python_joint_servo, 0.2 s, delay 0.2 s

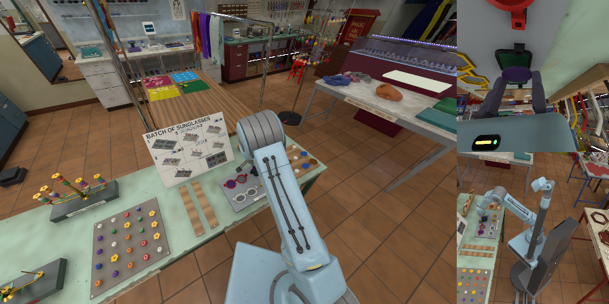R joints -41 49 -20 103 -9 21 53, 583 207 44, 31 -15 -94, 44 90 0, 46. Torso joints 551. Base. Head 15 46. Camera 18 206 713, 67 18 -72, 26 -97 0
arm.servo_j([-0.716, 0.854, -0.355, 1.790, -0.156, 0.374, 0.926])
arm.gripper.move(0.046)
torso.move(0.551)
base.move(0.000, 0.000, 0.000)
head.move(0.258, 0.802)

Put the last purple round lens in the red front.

arm.servo_j([-0.992, 0.899, -0.504, 1.790, -0.044, 0.555, 1.224])
arm.gripper.move(0.042)
head.move(0.256, 0.802)
